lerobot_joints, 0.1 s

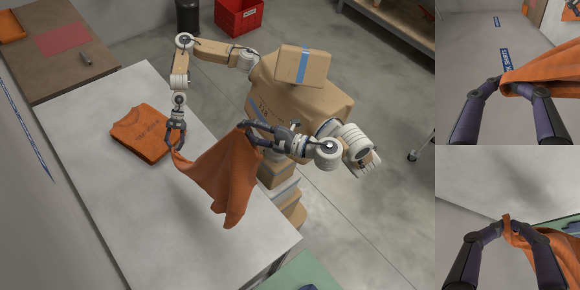R joints 100 54 -108 112 -40 -8 12, 483 -216 248, 47 43 -77, -68 73 0, 0, tips 0 -7 147, 0 9 148. L joints 140 34 -79 44 -68 51 83, 466 188 811, 42 -89 -17, -7 16 -99, 0, tips 0 4 145, 0 -7 148. Torso joints 586. Base. Camera 888 606 1558, -36 -45 -82, -80 60 3
{"right_j1.pos": 100.1, "right_j2.pos": 54.1, "right_j3.pos": -107.6, "right_j4.pos": 111.6, "right_j5.pos": -40.3, "right_j6.pos": -7.7, "right_j7.pos": 11.9, "right_grip.pos": 0, "right_thumb_x.pos": 0.0, "right_thumb_y.pos": -6.7, "right_thumb_z.pos": 147.0, "right_index_x.pos": 0.0, "right_index_y.pos": 9.3, "right_index_z.pos": 147.9, "left_j1.pos": 140.3, "left_j2.pos": 33.8, "left_j3.pos": -79.0, "left_j4.pos": 44.5, "left_j5.pos": -67.9, "left_j6.pos": 51.1, "left_j7.pos": 82.6, "left_grip.pos": 0, "left_thumb_x.pos": 0.0, "left_thumb_y.pos": 3.8, "left_thumb_z.pos": 145.2, "left_index_x.pos": 0.0, "left_index_y.pos": -6.7, "left_index_z.pos": 147.9, "t1.pos": 586.4, "forward.pos": 0.0, "left.pos": 0.0, "turn_left.pos": 0.0}

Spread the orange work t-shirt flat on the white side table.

{"right_j1.pos": 96.6, "right_j2.pos": 48.3, "right_j3.pos": -108.3, "right_j4.pos": 112.0, "right_j5.pos": -38.9, "right_j6.pos": -12.9, "right_j7.pos": 14.7, "right_grip.pos": 0, "right_thumb_x.pos": 0.0, "right_thumb_y.pos": 28.4, "right_thumb_z.pos": 122.5, "right_index_x.pos": 0.0, "right_index_y.pos": -39.0, "right_index_z.pos": 108.9, "left_j1.pos": 140.9, "left_j2.pos": 31.7, "left_j3.pos": -78.2, "left_j4.pos": 43.4, "left_j5.pos": -67.4, "left_j6.pos": 49.9, "left_j7.pos": 84.1, "left_grip.pos": 0, "left_thumb_x.pos": 0.0, "left_thumb_y.pos": -27.1, "left_thumb_z.pos": 122.8, "left_index_x.pos": 0.0, "left_index_y.pos": 40.4, "left_index_z.pos": 108.5, "t1.pos": 586.7, "forward.pos": 0.0, "left.pos": 0.0, "turn_left.pos": 0.0}
